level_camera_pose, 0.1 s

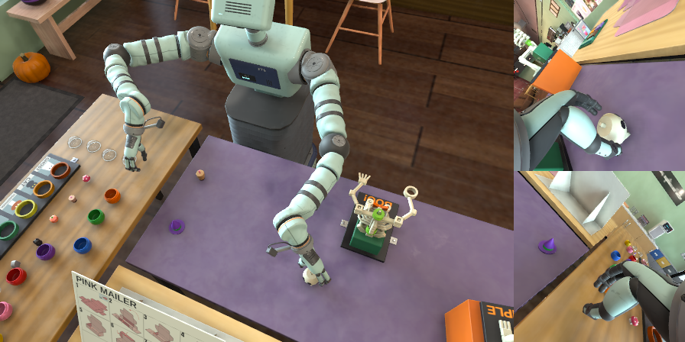R -458 946 698, 0 100 0, -40 1 -91, 31, tips 13 17 105, 18 61 105, 4 61 105. L 91 1039 339, 0 100 0, -72 0 69, 63, tips 13 -2 104, 18 -77 105, 4 -77 105. Base. Camera 1098, -6 82 56, 100 7 0
R385737424500600500460501409031t500500500i500500500m500500500 L523760335500600500428500569063t500500500i500500500m500500500 B500500500

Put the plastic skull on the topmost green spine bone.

Rm500500499 L523763335500600500428500569063
